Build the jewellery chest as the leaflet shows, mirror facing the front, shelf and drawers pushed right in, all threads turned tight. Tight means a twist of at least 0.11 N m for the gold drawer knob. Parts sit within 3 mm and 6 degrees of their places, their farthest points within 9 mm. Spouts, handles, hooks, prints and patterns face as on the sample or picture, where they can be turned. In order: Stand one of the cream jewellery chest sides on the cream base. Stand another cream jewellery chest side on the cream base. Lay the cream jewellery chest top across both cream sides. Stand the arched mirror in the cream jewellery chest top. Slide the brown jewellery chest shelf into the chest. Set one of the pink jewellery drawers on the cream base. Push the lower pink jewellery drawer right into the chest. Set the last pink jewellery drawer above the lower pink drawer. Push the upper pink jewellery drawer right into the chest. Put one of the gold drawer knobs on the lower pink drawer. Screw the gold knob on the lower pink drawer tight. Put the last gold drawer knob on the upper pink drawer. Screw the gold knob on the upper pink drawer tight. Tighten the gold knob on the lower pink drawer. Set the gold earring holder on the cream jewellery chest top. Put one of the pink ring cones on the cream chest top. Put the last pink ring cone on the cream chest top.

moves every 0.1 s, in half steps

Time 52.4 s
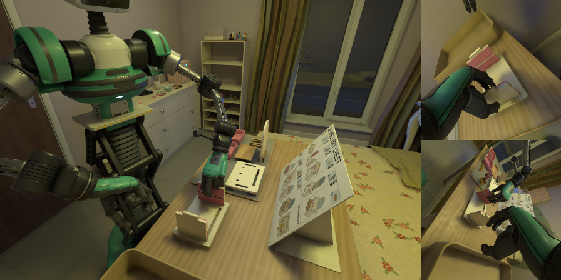C527 R454593338539590483553493585040t515519624i524574625m506574625r490540566l478539560e348553354 L497621391499600499538502593031t515476624i524430625m506431625r490460564l478461559e498552494

L499488504
L498472501
L498448499
L500436500r500500499
L502438501r500500498
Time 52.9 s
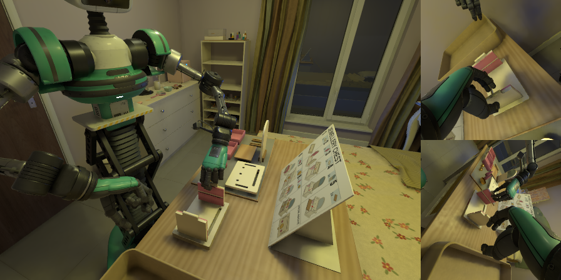C527 R454593337539590483553493585040t515519624i524574625m506574625r490540566l478539560e348553354 L497612392499600499538501593031t515476624i524430625m506431625r490460568l478461559e500549496

L500454500
L500476500
hold
hold
R510500509502506501500 L504498507499496502500t500504500i500496500m500496500
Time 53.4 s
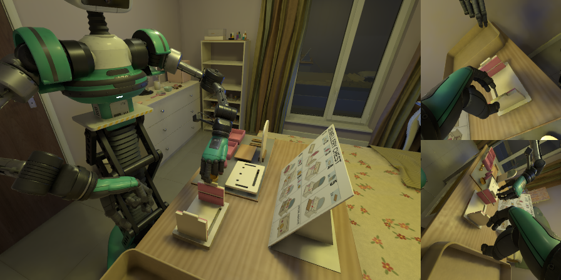C527 R454593337539590483553493585040t515519624i524574625m506574625r490540566l478539560e348553354 L497606392499600499538501593031t515476624i524430625m506431625r490460566l478461559e501547496

R522500518506514502500 L510498517499490504500t500509500i500491500m500490500
R540500534509524505500 L519498530498478506500t500514500i500486500m500485500
R554500546513530506500 L528498543498470506500t500515500i500486500m500485500
R560502554515534506500 L532498550498466508500
R562502554515538506500 L533498553498464508500e501484565
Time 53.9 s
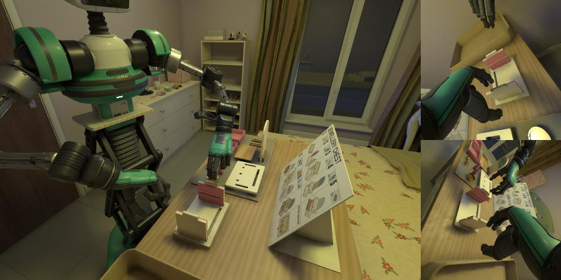C527 R464594346532593484569488571040t515519624i524574625m506574625r490540566l478539560e353556355 L502605400494600497519504598065t514493624i524413625m506413625r490460566l478461559e502546507

R564502553515538506500 L533498553498462508500m500499500
R564500553515538504500 L533496553498462508500
R562502552515538504500 L533498555498462508500
R562502552515538504500 L533498555498462508500
R562504552515538506500 L533500555496462507500
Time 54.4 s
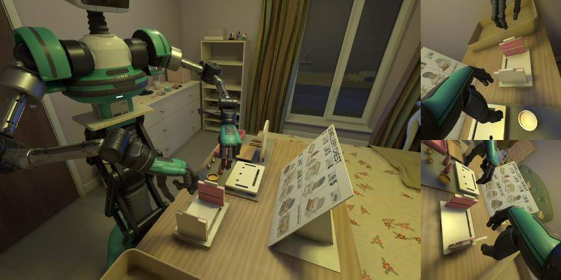C527 R480595360522597488589485542040t515519624i524574625m506574625r490540566l478539560e366562359 L510605413489599492485506599068t514495624i524412625m506412625r490460566l478461559e500542523

R562506552517538507500 L531502554496462507500
R562508552517538507500 L529508554498462508500
R560508552515538506500 L529512554498462508500
R560508552515538506500 L529514554498462508500
R560508552515538504500 L528516555498462508500
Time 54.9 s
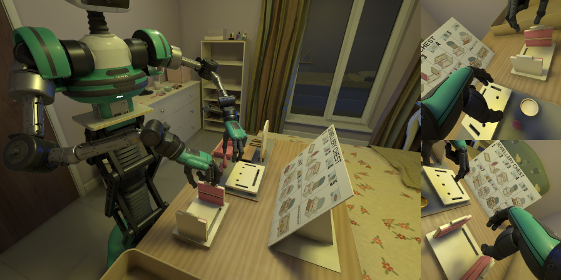C527 R495597373513599497599487509040t515519624i524574625m506574625r490540566l478539560e382569368 L518607427486598485452506588068t514495624i524412625m506412625r490460566l478461559e496539535

R560508552515538504500 L527514553498464508500
R560508552515538506500 L526516555498464508500
R562508552515538506500e570500546 L526516555498462508500
R562508552515538506500e569486536 L526516555498462508500
R561508550515538506500e569482537 L527514553498462508500
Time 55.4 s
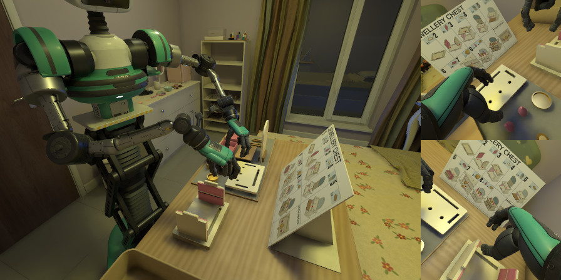C527 R511600387509599508596494474040t515519624i524574625m506574625r490540566l478539560e400570379 L525611440486597479426504567068t514495624i524412625m506412625r490460566l478461559e492535544

R558512547515538506500 L527514553498462508500
R550528543513534506500 L529520554498464508500
R541546538512530503500e545486541 L531524552498468506500
R533572532508520502500e534480520 L536536549499476504500
R525586521504512501500e529476508 L540546544499484504500
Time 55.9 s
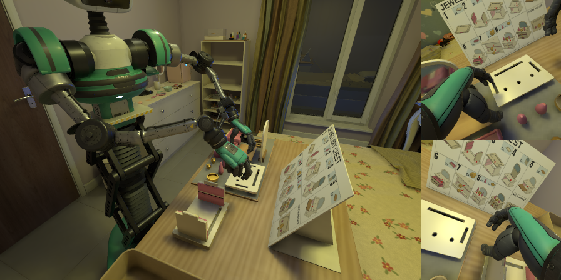C527 R523610398507598517586503449040t515519624i524574625m506574625r490540566l478539560e414565390 L533617453487595473410500543068t515495624i524412625m506412625r490460566l478461559e489533548

R519576514e524478504 L534544534499492502500
R514554510e519482505 L525532521
R505528505e510490503 L511518511
hold
hold
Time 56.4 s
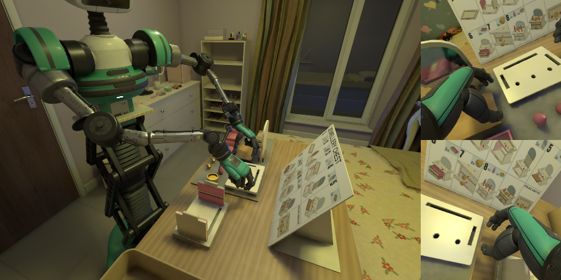C527 R526622401507598517585503447040t515519624i524574625m506574625r490540566l478539560e418562391 L538624459487595472408499539068t514495624i524412625m506412625r490460566l478461559e489535548

hold
hold
hold
R501514498e502496499 L501518498
R501528498e506492500 L499536496
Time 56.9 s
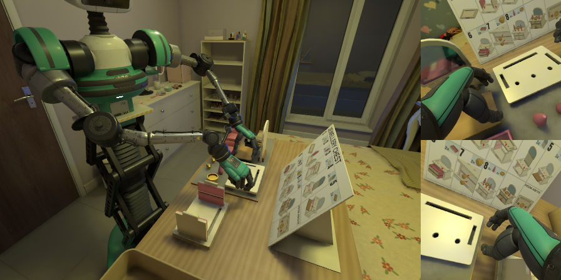C527 R526624400507598517585503447040t515519624i524574625m506574625r490540566l478539560e418561391 L538626458487595472408499540068t514495624i524412625m506412625r490460566l478461559e489535547

R501544498501500498500e512488503 L496550493499498502500
R503550503e516486511 L495548488
R504542507e516488517 L494534486
R506524510e514492516 L492514483
R505508514e511492513 L496500484
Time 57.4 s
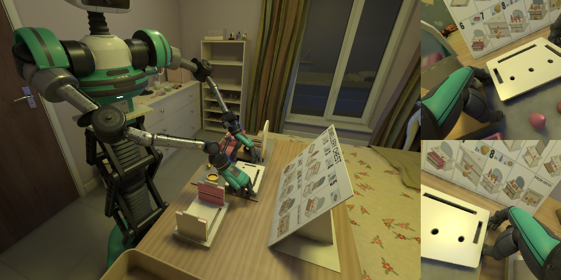C527 R527633401508598518585503447040t514519624i523574625m506574625r490540566l478539560e422559394 L537635456487595472408499538068t514495624i523412625m506412625r490460566l478461559e489543544

R505502514e509490511 L494498486498500499500
R506500516e510490509 Li501499500
Rt503500500e508492508 Li502499500
R505500514
Rt505499501i502499500
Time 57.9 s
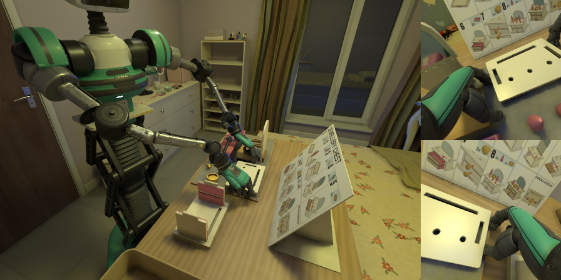C527 R528633402508598517584502446039t512520624i522575625m506574625r490540566l478539560e424557395 L537635455488595471407499537068t514495624i521412625m506412625r490460566l478461559e489543543

hold
Rt506498501 Li504499500
Ri502499500 Li504499501
R503498513 Li505499501
R502498515t506499500 L493498488
R504490516e504492493 L493490488
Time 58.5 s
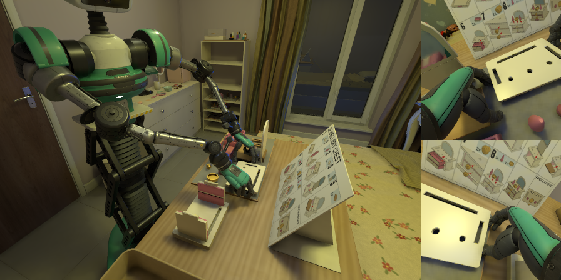C527 R528633402508598517584502446040t514520624i523575625m506574625r490540566l478539560e424556395 L537634455488595471407499537069t514495624i521411626m506412625r490460566l478461559e489543543

R502478515t506498500e503488482 L491478487i506501500
R505454514i502498500 L493456488
R502434515t507498501 L493436488i507501500
R501420513 L491420487
R499416510 L488416482i507501500
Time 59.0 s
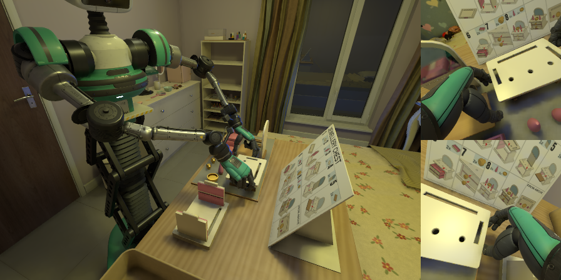C527 R528622402508598517584502446040t514519625i524574625m506574625r490540566l478539560e422553387 L537623455488595472407499536068t514495624i522412625m506412625r490460566l478461559e489537546

R496416499t507499500 L485416471i508501500
R489422487 L478424459
R478438473t508499500 L465440445
R466456466 L453456437i507500500e514504481
R453476458 L439476429e513520475
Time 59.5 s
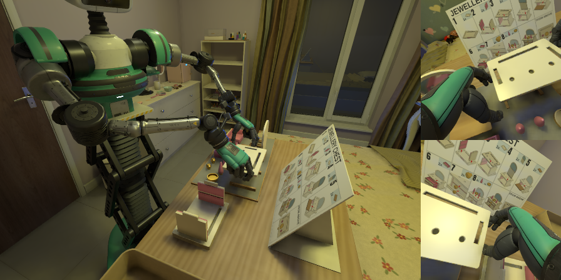C527 R523606394508598517584502446040t514519624i524574625m506574625r490540566l478539560e416550374 L533607448488595472407499536068t514495624i523412625m506412625r490460566l478461559e490532547

R444490456 L431488427e512532470
R439496456t508500500 L427496426i507501500
R439498456i502500500 L427496426
R442496455 L427496426
R442496455 L424498427
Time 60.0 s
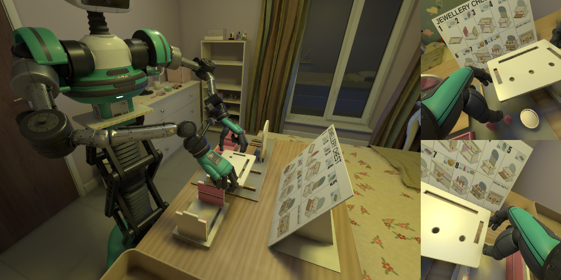C527 R507606379508598517584502446040t515520624i524575625m506574625r490540566l478539560e400551361 L518606432488595472407499536068t514495624i523412625m506412625r490460566l478461559e493542539

R441498457t508499500e438492462 L426498428
R441498457 L426498428
R442496455 L425496426498508499500
R443496457 L426496428i508501500e502544432
R449500459t509499500 L432498430e500538432
